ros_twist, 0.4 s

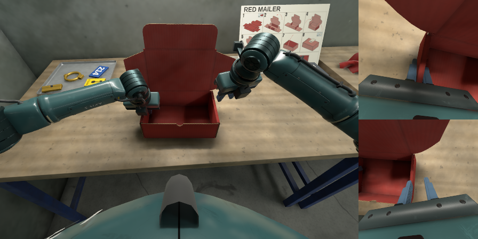R 533 -150 909, 41 8 -91, 29 -96 5, 30. L 567 121 808, 43 1 -90, 0 -100 -1, 9. Base. Head 0 48. Camera 108 0 1266, 67 0 -74, 0 -100 0

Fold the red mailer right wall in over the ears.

right_twist: {linear: {x: 0.000, y: 0.000, z: 0.000}, angular: {x: 0.00, y: 0.00, z: 0.00}}
right_gripper: {position: 0.030}
left_twist: {linear: {x: 0.000, y: 0.000, z: 0.000}, angular: {x: 0.00, y: 0.00, z: 0.00}}
left_gripper: {position: 0.000}
cmd_vel: {linear: {x: 0.103, y: 0.160}, angular: {z: -0.158}}
head: {pan: 0.00, tilt: 0.00}
